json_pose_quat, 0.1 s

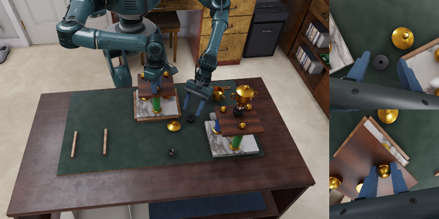R 500 -143 175, 1 -2 -100, 56 -83 2, 24. L 608 -33 79, 24 -47 -85, -89 -46 0, 53. Base. Camera 1184 -499 925, -57 33 -76, 51 86 -1
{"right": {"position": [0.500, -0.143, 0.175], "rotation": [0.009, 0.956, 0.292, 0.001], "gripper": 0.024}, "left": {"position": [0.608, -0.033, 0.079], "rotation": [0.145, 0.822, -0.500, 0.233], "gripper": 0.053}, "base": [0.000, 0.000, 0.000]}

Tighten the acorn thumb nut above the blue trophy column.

{"right": {"position": [0.499, -0.141, 0.175], "rotation": [0.006, 0.998, 0.070, 0.002], "gripper": 0.012}, "left": {"position": [0.608, -0.033, 0.078]}}
